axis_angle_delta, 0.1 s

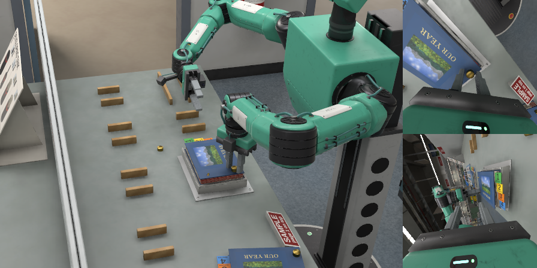R 435 -141 155, 0 99 -16, -1 -16 -99, 44. L 395 108 74, 0 1 -100, -57 82 0, 28. Base. Camera 924 1451 1170, -25 -79 -57, -96 28 3

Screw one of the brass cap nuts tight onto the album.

right position: 0.0 0.0 0.0; rotation: -0.99 -0.06 -0.12 0.1
left position: -0.1 0.0 0.0; rotation: 0.00 0.00 1.00 22.5; gripper: 0.0
base: 0.0 0.0 0.0
